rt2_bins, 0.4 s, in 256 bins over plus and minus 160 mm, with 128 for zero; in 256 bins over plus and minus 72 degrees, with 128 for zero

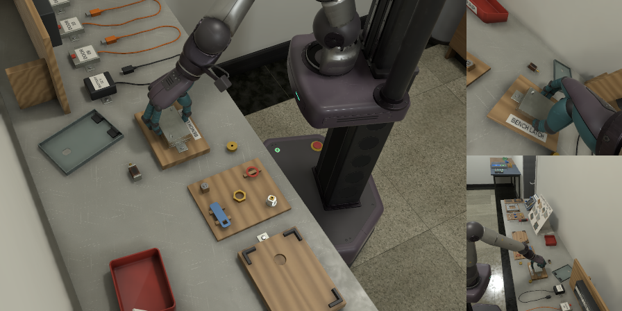R 489 177 45, 0 0 -100, 94 34 0, 54, tips 15 10 124, 24 79 126, 6 78 125, -10 43 56, -22 42 51. Base. Camera 526 983 1013, -14 -58 -80, -99 16 6

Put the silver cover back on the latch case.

0 128 128 128 128 128 128 79 128 125 128 128 134 128 128 134 128 128 127 132 128 127 130 128 128 128
